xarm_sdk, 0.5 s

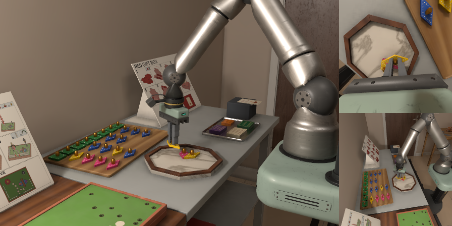R 481 -3 69, 0 0 -100, 89 -46 0, 12. Camera -93 1085 526, 46 -84 -28, -88 -48 1
arm.set_servo_cartesian([480.7, -3.1, 69.2, 179.8, 0.2, 62.9])
arm.set_gripper_position(91)

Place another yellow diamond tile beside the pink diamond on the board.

arm.set_servo_cartesian([472.6, -0.8, 59.0, 179.8, 0.2, 66.8])
arm.set_gripper_position(0)
